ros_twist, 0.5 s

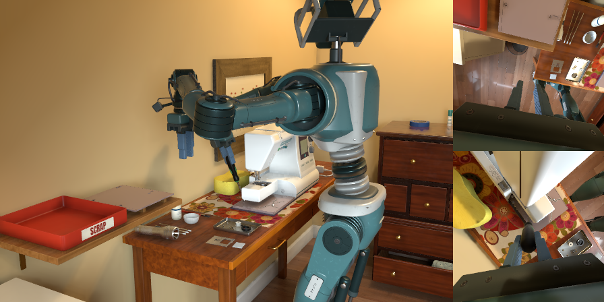R 507 -185 951, -27 -18 -94, -90 40 18, 25. L 357 329 1098, 0 0 -100, -1 -100 0, 23. Base. Camera -393 1389 1382, 49 -85 -21, -87 -50 -2

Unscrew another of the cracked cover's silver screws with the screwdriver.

right_twist: {linear: {x: 0.004, y: 0.000, z: 0.000}, angular: {x: 0.57, y: 0.38, z: 1.97}}
right_gripper: {position: 0.000}
left_twist: {linear: {x: 0.000, y: 0.000, z: 0.000}, angular: {x: 0.00, y: 0.00, z: 0.00}}
left_gripper: {position: 0.023}
cmd_vel: {linear: {x: 0.000, y: 0.000}, angular: {z: 0.000}}
